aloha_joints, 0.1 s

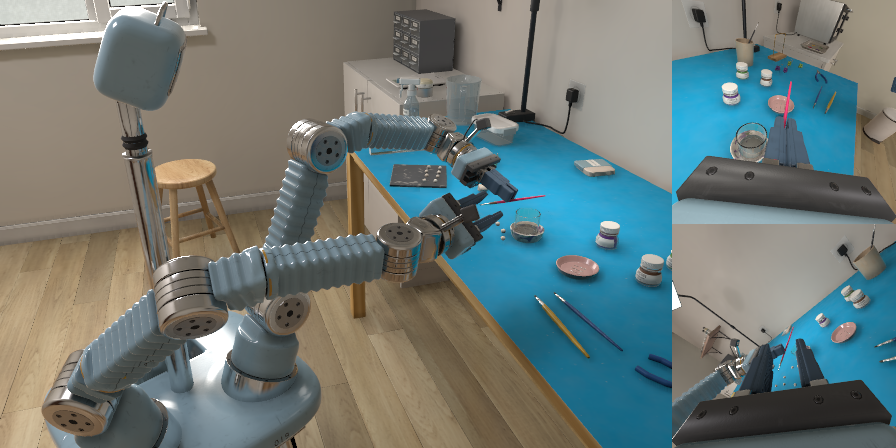R joints -41 52 27 64 67 21 119, 407 438 176, 1 100 1, 79 0 -61, 34. L joints 84 -4 3 88 68 79 80, 319 641 114, 93 -3 -36, -2 -100 2, 4. Torso joints 237. Camera 960 -365 634, -69 57 -45, 65 76 -3
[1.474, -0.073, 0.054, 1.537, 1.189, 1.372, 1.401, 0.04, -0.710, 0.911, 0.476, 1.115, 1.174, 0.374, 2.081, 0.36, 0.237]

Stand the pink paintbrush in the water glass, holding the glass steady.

[1.450, -0.105, 0.040, 1.652, 1.309, 1.440, 1.200, 0.00, -0.710, 0.911, 0.476, 1.115, 1.174, 0.374, 2.081, 0.36, 0.237]
